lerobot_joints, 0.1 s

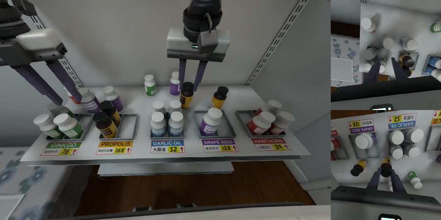R joints 121 27 -96 101 105 -93 -92, 457 -100 125, 23 -7 -97, 27 96 0, 35. L joints 120 56 -96 104 -68 104 -115, 414 275 127, 0 0 -100, 26 -97 0, 42. Torso joints 343. Base. Head -3 48. Camera 149 -4 350, 67 -4 -74, -6 -100 0
{"right_j1.pos": 120.9, "right_j2.pos": 27.1, "right_j3.pos": -96.1, "right_j4.pos": 101.2, "right_j5.pos": 104.7, "right_j6.pos": -92.7, "right_j7.pos": -91.9, "right_grip.pos": 27, "left_j1.pos": 120.4, "left_j2.pos": 55.9, "left_j3.pos": -95.5, "left_j4.pos": 104.3, "left_j5.pos": -68.2, "left_j6.pos": 104.5, "left_j7.pos": -114.5, "left_grip.pos": 33, "t1.pos": 343.2, "forward.pos": 0.0, "left.pos": 0.0, "turn_left.pos": 0.0, "pan.pos": -3.2, "tilt.pos": 48.0}

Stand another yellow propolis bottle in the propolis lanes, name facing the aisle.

{"right_j1.pos": 118.7, "right_j2.pos": 19.7, "right_j3.pos": -93.8, "right_j4.pos": 94.9, "right_j5.pos": 103.6, "right_j6.pos": -90.3, "right_j7.pos": -102.8, "right_grip.pos": 19, "left_j1.pos": 120.5, "left_j2.pos": 55.9, "left_j3.pos": -95.5, "left_j4.pos": 104.2, "left_j5.pos": -68.1, "left_j6.pos": 104.6, "left_j7.pos": -114.6, "left_grip.pos": 33, "t1.pos": 342.4, "forward.pos": -0.2, "left.pos": 0.0, "turn_left.pos": 0.0, "pan.pos": -3.3, "tilt.pos": 48.0}
